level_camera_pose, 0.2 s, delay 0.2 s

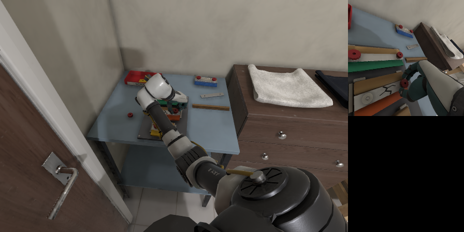R 18 553 582, -1 100 0, 77 1 64, 28, tips 15 25 124, 24 68 126, 6 68 125, -10 40 66, -21 39 59. Base. Head -39 44. Camera 611, 1 72 70, 100 -2 0
R504638396499600500577501564028t500500500i500500500m500500500r500500500l500500500 B500500500 E500500

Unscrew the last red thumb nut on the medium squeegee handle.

R504638395500600500593500536017t500506500i500494500m500495500r500500501l500500501 E501500
